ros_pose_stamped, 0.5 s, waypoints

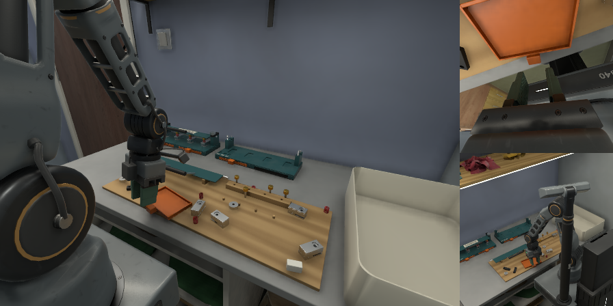R 292 97 64, -20 5 -98, -23 -97 0, 33. Base. Camera 11 -287 377, 81 42 -41, 46 -89 1
pose: {position: {x: 0.2918, y: 0.0970, z: 0.0641}, orientation: {x: -0.988, y: 0.115, z: 0.102, w: 0.012}}
gripper: {position: 0.0335}
base: {forward: 0.0000, left: 0.0000, turn_left: 0.000}

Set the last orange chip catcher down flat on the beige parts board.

pose: {position: {x: 0.2933, y: 0.0976, z: 0.0266}, orientation: {x: -0.988, y: 0.114, z: 0.102, w: 0.012}}
